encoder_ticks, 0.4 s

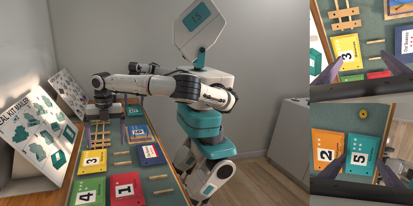R joints 90 63 -78 121 -84 101 -33, 380 -270 62, 0 0 -100, -100 -3 0, 96. L joints 114 33 -114 76 -68 86 129, 547 227 91, 0 0 -100, -100 -3 0, 117. Torso joints 305. Base. Camera 503 885 505, -21 -91 -35, -98 21 3
3073,2768,1163,3422,1095,3192,1667,96,3349,2427,757,2914,1272,3027,3520,117,305,0,0,2048

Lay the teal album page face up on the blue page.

3055,2772,1155,3426,1075,3175,1664,96,3349,2427,756,2914,1272,3027,3520,117,305,0,0,2048
